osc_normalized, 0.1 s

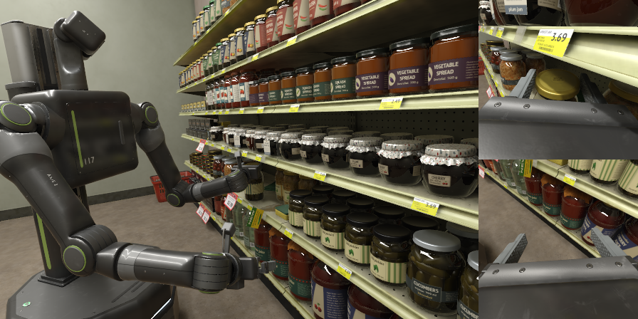R 587 1 4, 3 90 -43, 99 3 12, 110. L 403 526 158, -9 99 9, 100 9 0, 74. Camera 869 -651 411, -40 90 -17, 92 39 -8

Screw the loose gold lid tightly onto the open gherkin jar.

[0.000, 0.000, 0.000, 0.000, 0.000, 0.000, -1.00, -0.001, 0.009, -0.004, 0.000, 0.000, 0.000, -0.16]
